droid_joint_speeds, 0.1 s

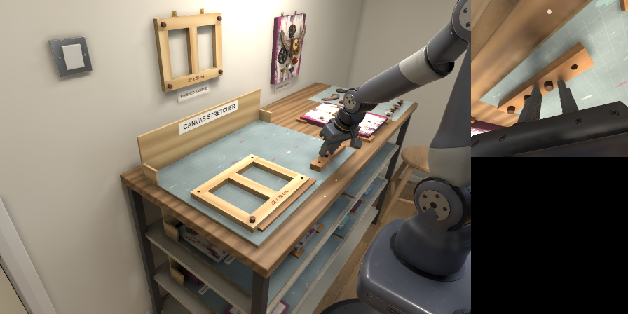R joints 24 14 115 1 28 -2, 414 -158 51, 36 -16 -92, 39 92 0, 30. Torso joints 397. Base. Camera 80 702 535, 56 -66 -50, -76 -65 1

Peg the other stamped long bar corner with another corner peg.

[-0.02, 0.00, -0.02, -0.05, 0.02, 0.06, 0.92, 0.000, 0.000, 0.000, 0.00]
